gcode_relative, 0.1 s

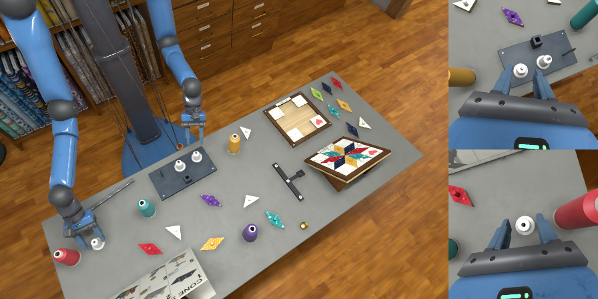R 632 -422 931, 58 -5 -81, -8 -100 0, 54. L 501 97 1007, 52 -31 -79, -51 -86 0, 44. Base. Camera 1042 -123 2005, -39 27 -88, 54 84 1

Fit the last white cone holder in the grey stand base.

T1 G91 G1 X0.2 Y0.0 Z-5.7
